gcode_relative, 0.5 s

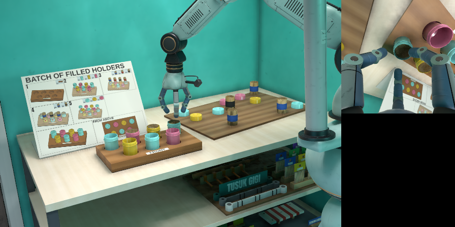R 480 331 114, 3 1 -100, -12 99 1, 48, tips 0 -32 147, 27 15 147, -29 17 147. Base. Camera -816 958 602, 86 -40 -33, -44 -90 -5

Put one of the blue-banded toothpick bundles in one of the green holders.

G91 G1 X52.4 Y-104.1 Z7.3 A0.4 B-2.3 C-4.8 S59.7
M100 (index) -1.0 -0.6 -0.1
M100 (middle) 1.9 -0.4 -0.1
